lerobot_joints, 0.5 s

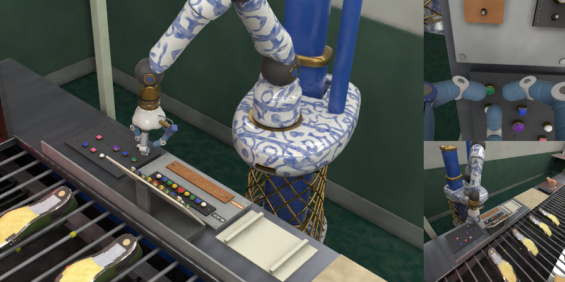R joints 18 26 -31 123 17 34 -14, 323 -282 31, -3 -7 -100, 70 -71 3, 22, tips 0 -19 132, 16 9 132, -16 9 133. Torso joints 464. Base. Camera 1563 471 1068, -75 -34 -57, -42 91 2
{"j1.pos": 18.2, "j2.pos": 26.4, "j3.pos": -30.6, "j4.pos": 122.6, "j5.pos": 17.0, "j6.pos": 33.7, "j7.pos": -14.5, "grip.pos": 15, "thumb_x.pos": 0.0, "thumb_y.pos": -18.9, "thumb_z.pos": 132.5, "index_x.pos": 16.2, "index_y.pos": 9.3, "index_z.pos": 132.5, "middle_x.pos": -16.3, "middle_y.pos": 9.4, "middle_z.pos": 132.6, "t1.pos": 464.1, "forward.pos": 0.0, "left.pos": 0.0, "turn_left.pos": 0.0}

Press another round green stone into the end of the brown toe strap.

{"j1.pos": 19.1, "j2.pos": 26.6, "j3.pos": -31.7, "j4.pos": 122.7, "j5.pos": 16.8, "j6.pos": 33.3, "j7.pos": -14.0, "grip.pos": 15, "thumb_x.pos": 0.0, "thumb_y.pos": -18.4, "thumb_z.pos": 132.5, "index_x.pos": 16.4, "index_y.pos": 9.5, "index_z.pos": 132.7, "middle_x.pos": -16.6, "middle_y.pos": 9.6, "middle_z.pos": 132.8, "t1.pos": 464.1, "forward.pos": 0.0, "left.pos": 0.0, "turn_left.pos": 0.0}
